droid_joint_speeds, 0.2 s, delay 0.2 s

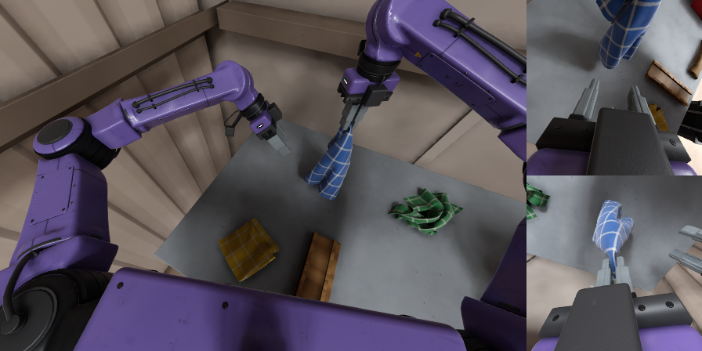R joints 110 35 94 87 -25 -133 -91, 516 -143 288, 0 0 -100, -25 97 0, 10. L joints 93 39 94 96 -38 -78 -3, 498 8 204, -9 -63 -77, -97 -12 21, 50. Torso joints 746. Base. Head 9 56. Camera 121 11 600, 55 8 -83, 15 -99 0

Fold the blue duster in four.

[0.07, 0.10, 0.10, 0.07, 0.26, -0.25, -0.48, 0.98, -0.34, -0.04, 0.27, -0.17, 0.28, 0.10, -0.77, 0.47, 0.000, 0.000, 0.000, 0.00, 0.00, 0.00]
